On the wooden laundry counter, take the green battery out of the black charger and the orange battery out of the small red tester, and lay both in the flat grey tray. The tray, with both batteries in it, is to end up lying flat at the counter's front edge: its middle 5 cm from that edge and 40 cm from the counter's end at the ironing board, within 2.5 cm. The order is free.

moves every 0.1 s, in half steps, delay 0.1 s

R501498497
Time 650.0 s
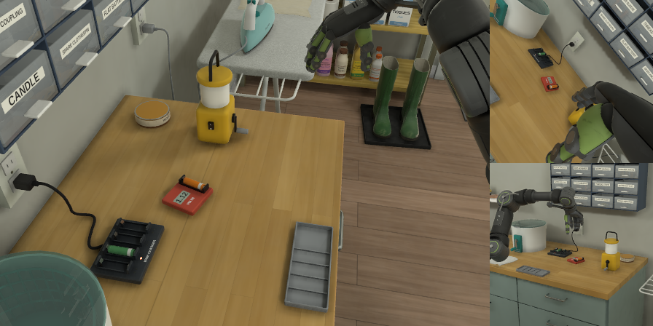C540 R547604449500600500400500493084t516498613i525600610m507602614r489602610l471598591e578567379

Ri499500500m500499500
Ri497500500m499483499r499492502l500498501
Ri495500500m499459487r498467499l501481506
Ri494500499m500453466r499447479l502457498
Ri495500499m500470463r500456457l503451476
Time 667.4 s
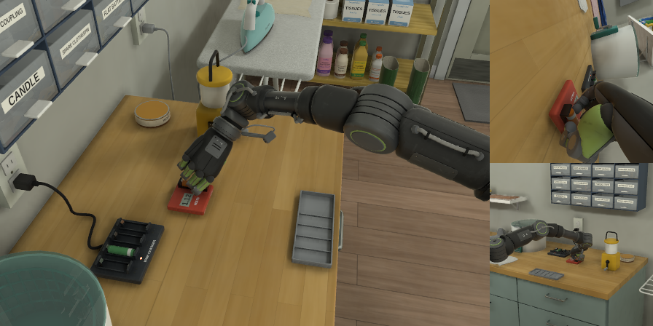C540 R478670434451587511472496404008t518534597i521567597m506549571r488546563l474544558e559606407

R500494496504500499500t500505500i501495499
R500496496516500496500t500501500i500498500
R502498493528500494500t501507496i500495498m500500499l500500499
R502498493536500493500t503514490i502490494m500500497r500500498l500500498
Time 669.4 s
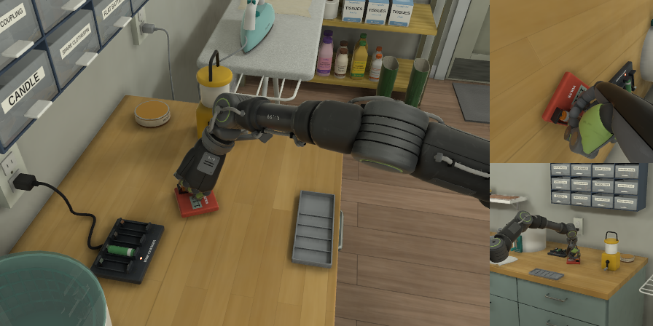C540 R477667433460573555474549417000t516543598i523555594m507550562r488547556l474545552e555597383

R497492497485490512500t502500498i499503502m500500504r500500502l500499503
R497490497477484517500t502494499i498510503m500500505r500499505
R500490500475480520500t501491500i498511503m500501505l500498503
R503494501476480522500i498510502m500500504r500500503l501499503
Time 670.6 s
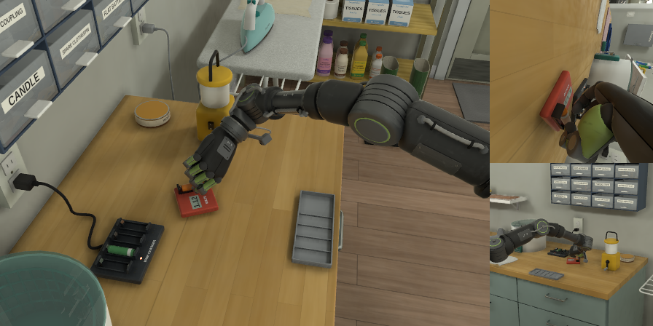C540 R476666433422562499500498400009t518533597i521567597m507550570r488546564l474544558e561606411

R503514501
R504510499
hold
R503500497
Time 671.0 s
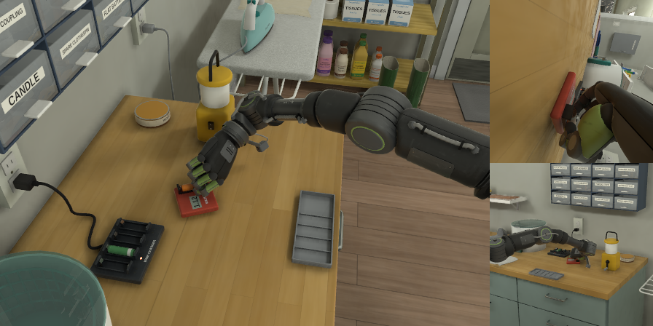C540 R476669433420559494503493400009t518533597i521567597m507550570r488546564l474544558e561611414

hold
hold
R501496497501498502500t500505500i500496500
R501494497503498503500
Rt501500500i500500501
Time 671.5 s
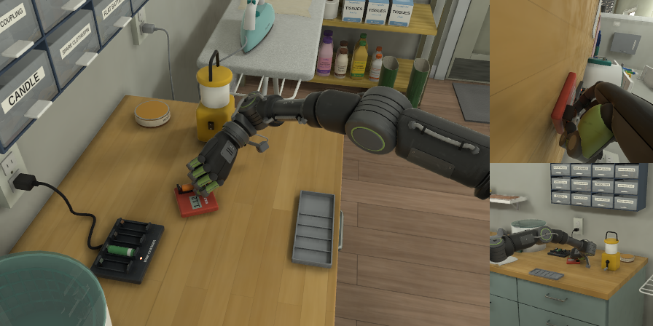C540 R476669433419559493504494400008t518534598i521567597m507550570r488546564l474544558e561611414

R501496497503500501500t501502497i501497498r500500499
R502496495515500505500t501506496i501494497m500500498r500500498l500500498
R502498495529500510500t501511494i501491496m500500497r500500497l501500498e499448481
R504498494538500511500t501511494i501491496l501500498
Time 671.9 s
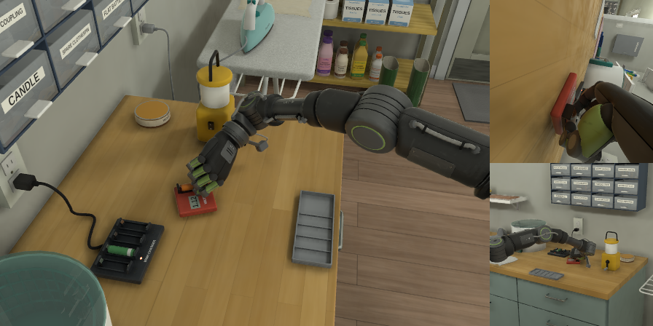C540 R476668433418557497504501400004t519536596i521564596m507550569r488546562l474544557e561606412

R504498494541500513500t501509495i501492496m500500497r500500498l501500498
R505498496541500513500r500500498
R505496496541500513500i502492496m500500497r500500498l500500498
R504494494541500513500t502509496i502491496r500500498l500500498
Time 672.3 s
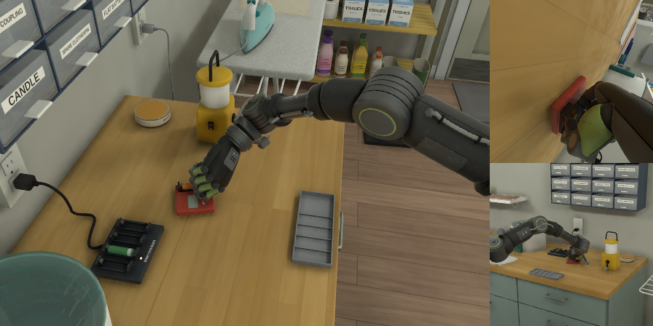C540 R476668432413547512502529404002t519538596i521564597m507550566r488546560l475544555e561595405

R502492495541500513500i502491495m500500498r500500498
R502492495541500513500
R502492495538502511500t501510495i501490495m500500498r500500498l500501499
R503492497526502507500
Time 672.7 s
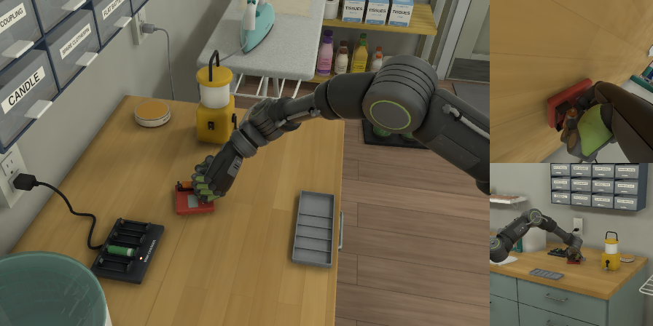C540 R476666432409534524498555416002t519539596i521563597m507550564r488546558l475544553e562587398

R501488497
R502480499i502490494m500501498r500501499l500501499
R505472496
R511470494
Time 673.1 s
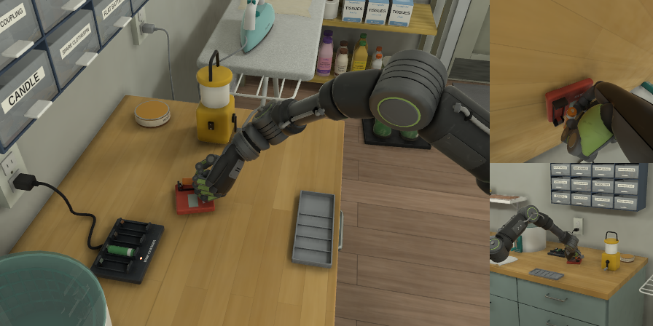C540 R477663432409530527497561421002t519539596i521563597m507550561r488547556l474545552e564584396

R512476493
R507484495
hold
hold
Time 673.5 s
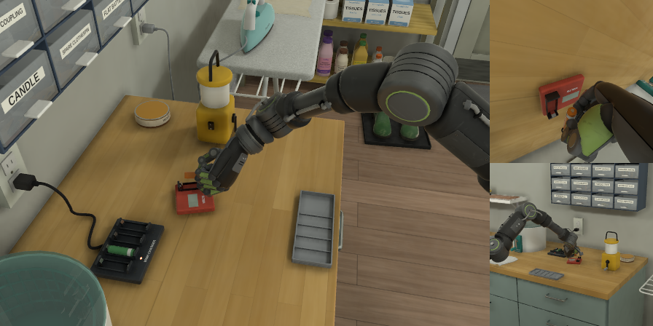C540 R478659431409530527497561421002t519539596i521563597m507551561r488547556l474545551e565582395

hold
hold
R519498493493502498500
R537498486488504496500
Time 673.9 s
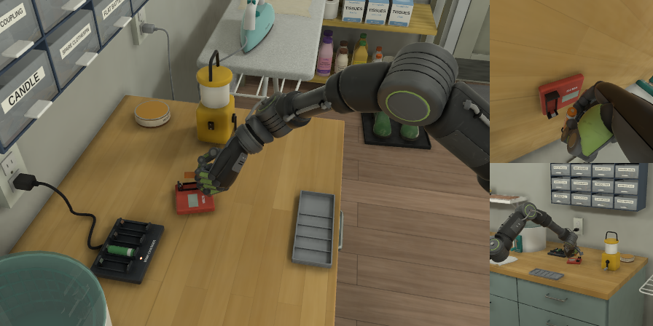C540 R478659431409530527497561421002t519539596i521563597m507551561r488547556l474545551e565582395

R565496480478508493500
R584496473471510490500
R598498470465512487500
R603500468465512485500e544462503
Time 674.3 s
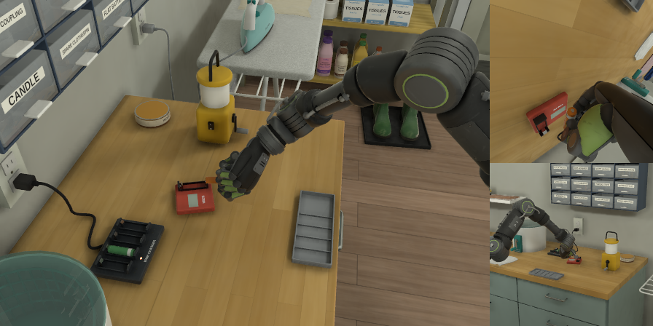C540 R495659426413542526494544410002t519539596i521563597m507551561r488547556l474545551e572574394

R603500468465512485500e546464504
R603500468465512485500
R603500468465512485500t501509496r500501499
R603502466463512486500e525480493
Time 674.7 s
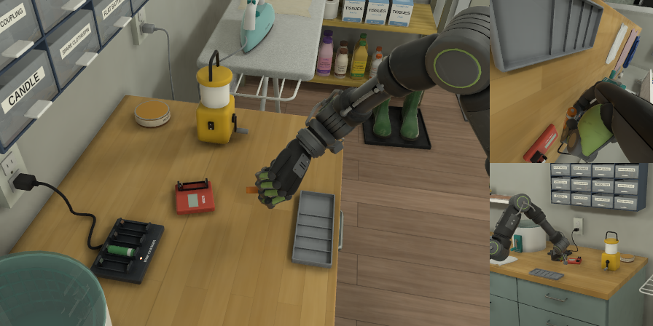C540 R513660421419554522490525404002t519539596i521563597m507551561r488547556l474545551e579569395

R603504466463512486500e509490484
R597508468465512485500t501510495i502489494e492500479
R578526475472510487500e481512501
R558546483479508491500
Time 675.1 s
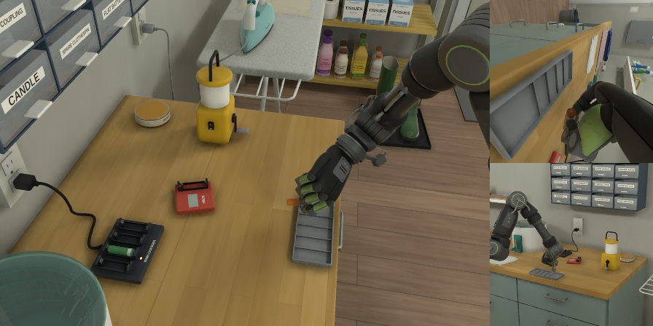C540 R535663414427567514482500402002t518539597i521563597m507551561r488548555l474545551e581567392

R531554491490504495500
R513546495
R503526497499500498500t502511494
hold
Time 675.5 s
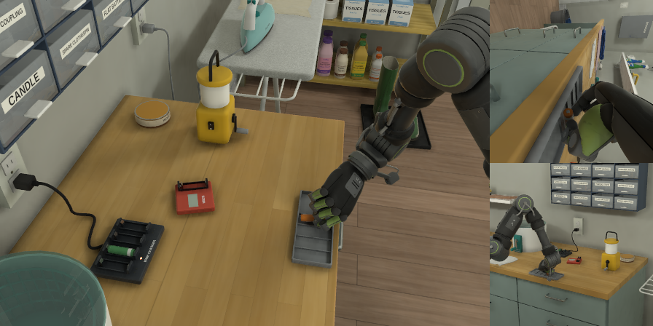C540 R539671413428569511480495402002t517538598i522561596m507551561r488548555l474545551e577571399

Rt504512492
hold
hold
Rt503506496i501496498
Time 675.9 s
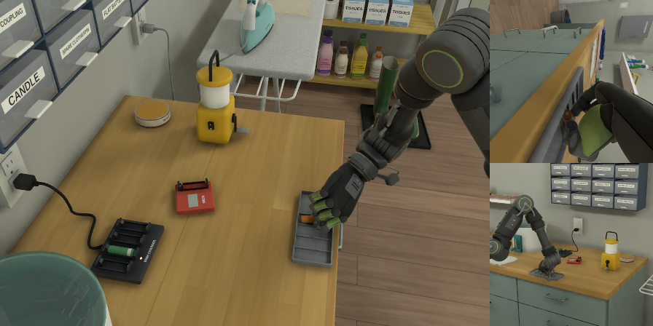C540 R539671413429569511480495402002t516538598i522561596m507551561r488548555l474545551e577571399

Rt499500500i500499500
Rt500499500i500501500
Rt500498500i500502500
Rt501497500i500503500
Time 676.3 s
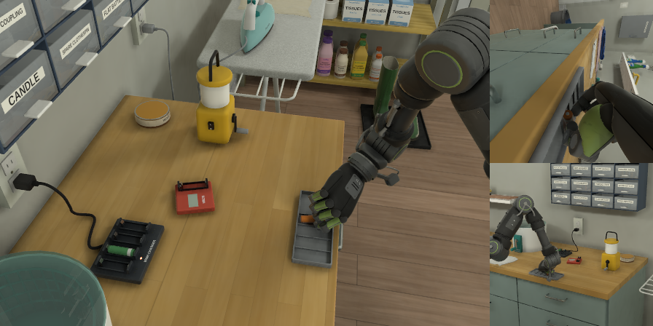C540 R539671413429569512480496402003t516537598i522562596m507551561r488548555l474545551e577571399

Rt501497500
Rt500496500i499503501
Rt501498500i499503501m500499503r500500501l500499502
Rm500499506r500500503l500499503
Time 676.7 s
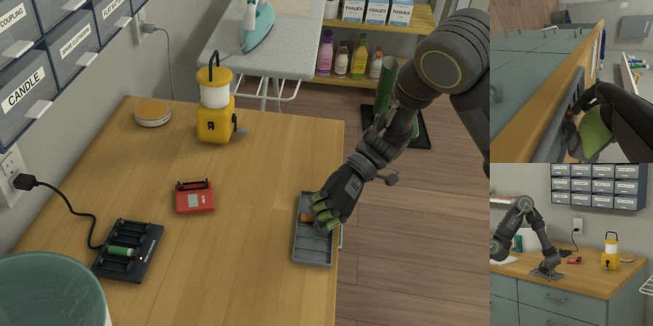C540 R539672413429569512480496402009t517533598i521566597m507550561r488548555l474545551e577571399

Rt502501499m500499507r500499503
R500490500m500500506r500499505l500499504
R500474500r500499504
R492458501r500499504l500500503
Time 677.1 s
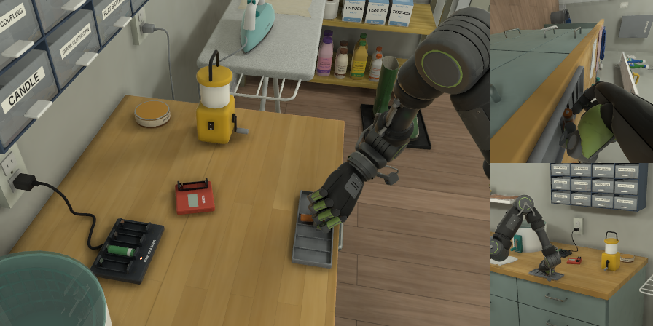C540 R539671413429569512480496402008t518534597i521567597m507549569r488547560l474544555e577571398

R475444507500498500500m500500501
R448450519m500500501r500500502
R418470531499496498500l500500501
R399488538499496498500
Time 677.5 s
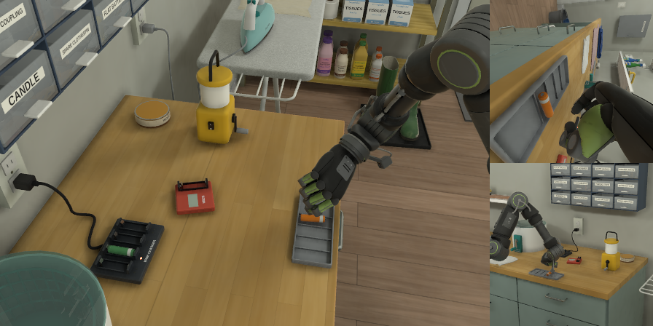C540 R532661416429570511481496402008t518534597i521567597m507550570r488546563l474544557e580567393

R394494542499496498500
R394494542501496497500
R395494539
R395494539500496500500
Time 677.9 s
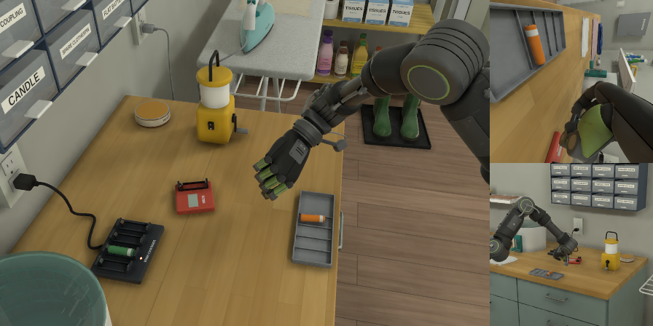C540 R508660425431572508484496401008t518534597i521567597m507550570r488546564l474544558e571577398

R396494541500496500500
R400498541
R407506537500498500500
R428516529
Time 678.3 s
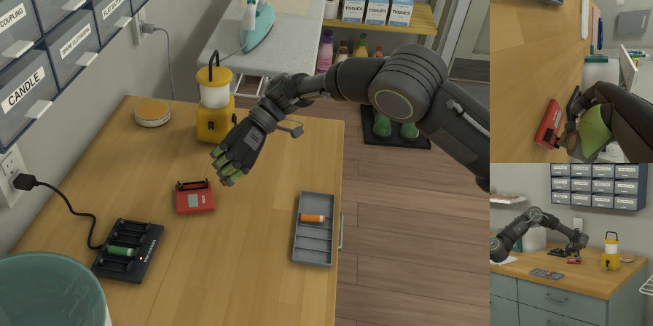C540 R487660433431572505487495401008t518534597i521567597m507550570r488546564l474544558e563591405

R456526519
R480524510
hold
hold
